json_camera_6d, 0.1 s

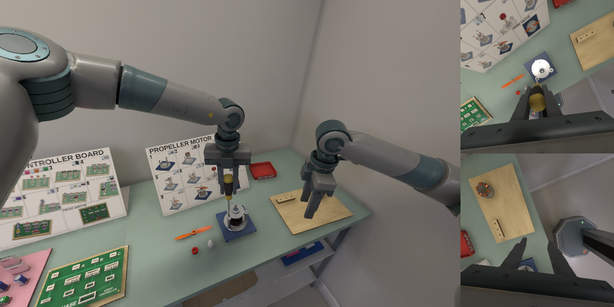R 250 173 590, 0 82 57, -15 56 -81, 56. L -6 118 592, 1 83 56, 100 1 -3, 29. Base. Camera 667, 0 -82 -57
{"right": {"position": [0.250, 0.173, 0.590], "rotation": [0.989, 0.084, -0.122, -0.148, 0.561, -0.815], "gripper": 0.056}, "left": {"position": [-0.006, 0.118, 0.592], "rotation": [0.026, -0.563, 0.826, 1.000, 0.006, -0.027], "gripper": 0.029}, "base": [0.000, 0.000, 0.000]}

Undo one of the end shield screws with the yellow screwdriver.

{"right": {"position": [0.250, 0.173, 0.590], "rotation": [0.989, 0.084, -0.122, -0.148, 0.561, -0.814], "gripper": 0.056}, "left": {"position": [-0.007, 0.120, 0.592], "rotation": [-0.632, -0.436, 0.640, 0.775, -0.362, 0.519], "gripper": 0.019}, "base": [0.000, 0.000, 0.000]}
